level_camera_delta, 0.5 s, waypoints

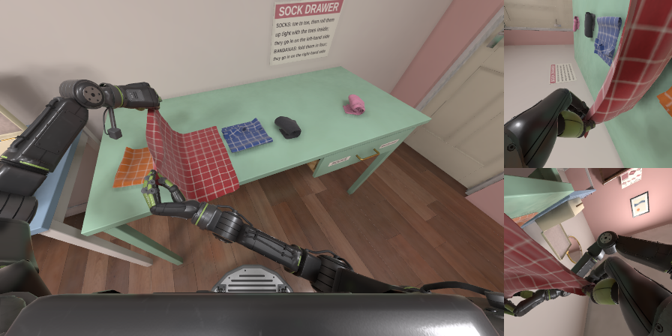R -240 350 247, -44 -48 76, -87 0 -50, 0, tips 16 49 123, 22 56 127, 4 51 126, -13 47 122, -27 49 110. L -367 351 565, -28 64 72, -93 0 -36, 0, tips 15 -43 125, 23 -54 127, 4 -49 124, -13 -47 122, -27 -49 110. Base. Head 0 52. Camera 720, 0 79 61, 100 0 0

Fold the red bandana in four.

R525520515499500499501t504529483i497474489m502489494r500501500l500501500 L525515515496499507500t504466482i496522490m501508496r500499500l500500500 B500500499
